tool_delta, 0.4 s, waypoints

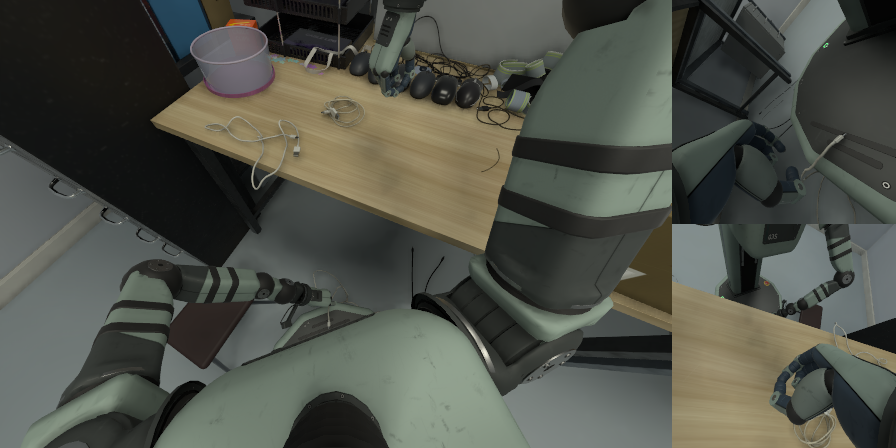R 126 253 428, 49 86 14, -71 49 -50, 0, tips 14 34 91, 16 43 92, 5 37 58, -9 34 52. L -45 815 125, 3 100 1, -100 3 -2, 14, tips 14 -21 90, 14 -58 92, 5 -36 63, -8 -34 56. Camera 1148, 0 88 48, 100 0 0

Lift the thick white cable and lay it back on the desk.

R499504508500500500501t500502499i500499499m500500499r500500500 L500500509500500500501t500500500i499500499m501500500r500500500
